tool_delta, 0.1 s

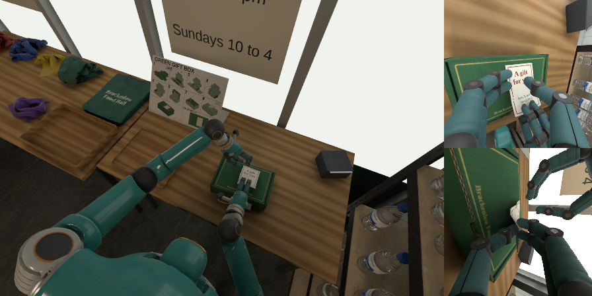R 106 785 359, 32 41 85, 15 -91 39, 0, tips 0 -7 145, 12 6 146, -12 5 146. L 102 768 445, 51 86 -5, 79 -49 -38, 19, tips 0 18 146, 12 -18 147, -12 -18 147. Base. Camera 904, 1 83 56, 100 -2 0

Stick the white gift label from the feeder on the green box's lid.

R500491501511500500500t500509496i500494497m500494497 L500500501500500500501t500500500i500500500m500500500 B500500500
